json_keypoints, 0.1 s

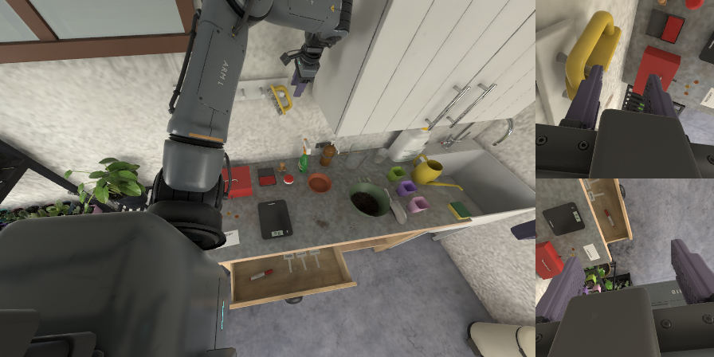R 389 50 987, 0 0 -100, 0 -100 0, 94. L 332 761 749, -15 30 -94, 7 -95 -31, 45. Base. Camera 166 72 1126, 4 57 -82, 100 -8 0
{"right": {"points": [388.9, 50.3, 1107.1, 388.8, 107.3, 987.1, 388.8, -6.7, 987.0]}, "left": {"points": [350.6, 725.4, 862.1, 334.6, 730.0, 738.8, 330.0, 792.1, 759.1]}, "base": [0.0, 0.0, 0.000]}

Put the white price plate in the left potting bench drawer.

{"right": {"points": [388.7, 50.4, 1107.0, 388.7, 107.4, 987.0, 388.7, -6.6, 987.0]}, "left": {"points": [331.4, 683.8, 856.8, 322.9, 667.8, 727.0, 312.2, 768.0, 758.2]}, "base": [0.2, 0.0, 0.000]}
